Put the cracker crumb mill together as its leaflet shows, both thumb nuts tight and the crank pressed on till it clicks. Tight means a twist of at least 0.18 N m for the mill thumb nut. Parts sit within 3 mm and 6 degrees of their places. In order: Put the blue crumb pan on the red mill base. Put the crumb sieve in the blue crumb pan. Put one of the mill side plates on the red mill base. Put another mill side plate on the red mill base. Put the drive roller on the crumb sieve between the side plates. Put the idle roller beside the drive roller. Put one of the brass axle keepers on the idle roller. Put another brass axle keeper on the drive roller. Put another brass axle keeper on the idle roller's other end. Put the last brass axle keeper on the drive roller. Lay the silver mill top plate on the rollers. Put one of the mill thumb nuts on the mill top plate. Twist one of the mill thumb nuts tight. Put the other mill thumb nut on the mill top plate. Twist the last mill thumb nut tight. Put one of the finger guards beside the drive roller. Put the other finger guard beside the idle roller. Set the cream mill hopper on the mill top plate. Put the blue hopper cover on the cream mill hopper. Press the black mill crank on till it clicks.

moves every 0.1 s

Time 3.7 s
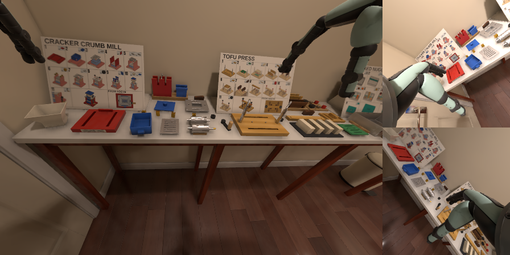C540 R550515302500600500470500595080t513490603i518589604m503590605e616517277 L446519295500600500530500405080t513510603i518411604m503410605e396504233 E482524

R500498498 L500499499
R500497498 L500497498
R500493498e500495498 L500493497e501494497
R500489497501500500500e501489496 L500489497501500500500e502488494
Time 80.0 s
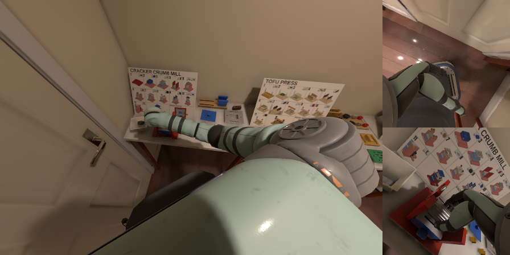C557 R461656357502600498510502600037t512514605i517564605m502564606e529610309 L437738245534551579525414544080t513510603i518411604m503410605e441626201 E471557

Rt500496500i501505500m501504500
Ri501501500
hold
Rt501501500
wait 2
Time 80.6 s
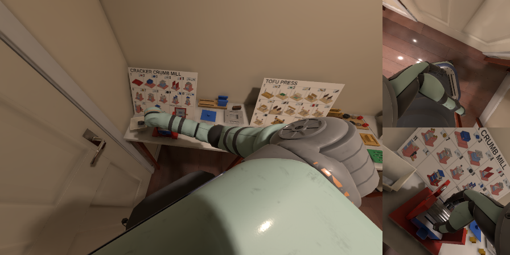C557 R461656357502600498510502600045t513511605i518568606m503568606e529610309 L437738245534551579525414544080t513510603i518411604m503410605e441626201 E471557

R500493500
R500487500
R501483499
R501480499t500499500i500501500
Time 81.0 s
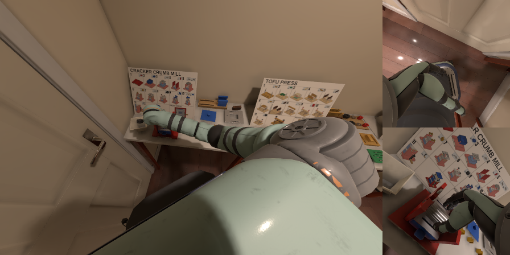C557 R461652357502600498510502600044t513511605i518568606m503568606e529610309 L437738245534551579525414544080t513510603i518411604m503410605e441626201 E471557

R503474499
R509470497
R524474492e515510493
R539482488500502499500e527515487
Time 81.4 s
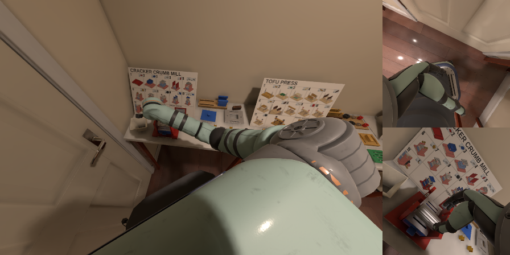C557 R466641355501600498510502600046t513510605i518569606m503568606e532613307 L437738245534551579525414544080t513510603i518411604m503410605e441626201 E471557

R548493487
R551503486501502500500
R551509486501503500500
R551511486500503499500e544511481
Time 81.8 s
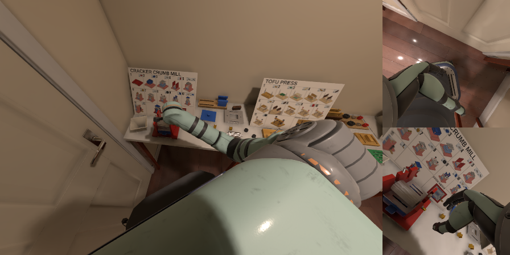C557 R487641350500600499513501599046t513510605i518569606m503568606e549620299 L437739245534551579525414544080t513510603i518411604m503410605e441626201 E471557

R551511486500503499500e546506482
R549511487500503499500e546502481
R545509488499503499500e543497482
R540508489e538495485
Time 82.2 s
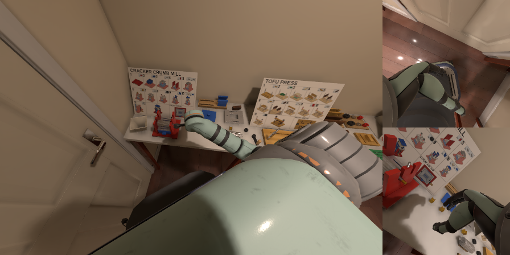C557 R509646344501600499517501599046t513510605i518569606m503568606e570621291 L437739245534551579525414544080t513510603i518411604m503410605e441626201 E471557

R528507492500501500500
R516505496
R506502498
R501500500
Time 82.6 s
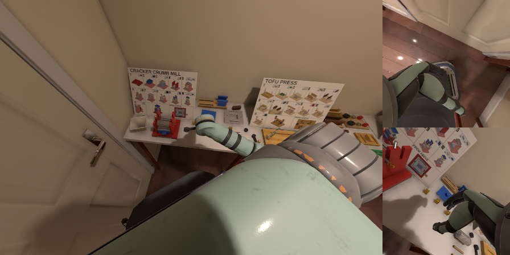C557 R517648342501600499518501598046t513510605i518569606m503568606e578619288 L437738245534551579525414544080t513510603i518411604m503410605e440626201 E471557

hold
hold
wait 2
R500499500
hold
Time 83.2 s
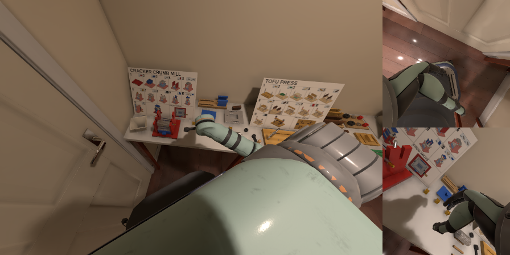C557 R517648342501600499518501598046t513510605i518569606m503568606e578619288 L437738245534551579525414544080t513510603i518411604m503410605e441626201 E471557

hold
B501497505
B503488520
R501500501 B506478536
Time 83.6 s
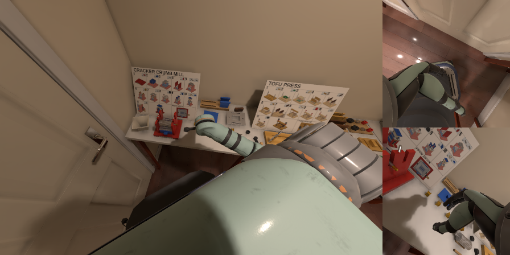C557 R518648343502600500518500598046t513510605i518569606m503568606e580619288 L438739246534550580525414544080t513510603i518411604m503410605e441626203 E471557

B508472546
B507472545
B505479533
B502490515
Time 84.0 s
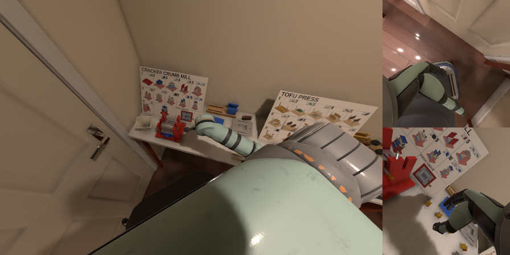C558 R516649341500600498518502598046t513510605i518569606m503568606e575619285 L435738244533552579526414545080t513510603i518411604m503410605e437626198 E471557

hold
hold
hold
hold
